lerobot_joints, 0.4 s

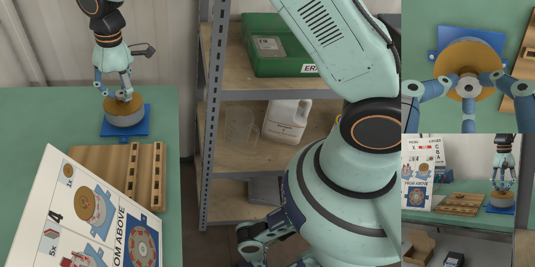R joints 28 32 85 5 55 -97, 483 -262 93, 0 0 -100, 39 92 0, 26, tips 0 -21 146, 20 11 146, -16 10 145. Torso joints 269. Base. Camera 336 367 584, -8 -69 -72, -100 8 4
{"j1.pos": 28.1, "j2.pos": 32.4, "j3.pos": 85.1, "j4.pos": 4.9, "j5.pos": 55.4, "j6.pos": -97.5, "grip.pos": 18, "thumb_x.pos": 0.0, "thumb_y.pos": -21.4, "thumb_z.pos": 146.1, "index_x.pos": 20.3, "index_y.pos": 10.7, "index_z.pos": 145.7, "middle_x.pos": -15.9, "middle_y.pos": 10.3, "middle_z.pos": 144.7, "t1.pos": 269.2, "forward.pos": 0.0, "left.pos": 0.0, "turn_left.pos": 0.0}

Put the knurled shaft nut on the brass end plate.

{"j1.pos": 28.4, "j2.pos": 32.6, "j3.pos": 84.9, "j4.pos": 4.9, "j5.pos": 55.8, "j6.pos": -47.2, "grip.pos": 8, "thumb_x.pos": 0.0, "thumb_y.pos": -6.3, "thumb_z.pos": 139.1, "index_x.pos": 1.9, "index_y.pos": -2.7, "index_z.pos": 134.7, "middle_x.pos": -2.3, "middle_y.pos": 2.0, "middle_z.pos": 137.7, "t1.pos": 269.2, "forward.pos": -0.2, "left.pos": -0.1, "turn_left.pos": 0.0}
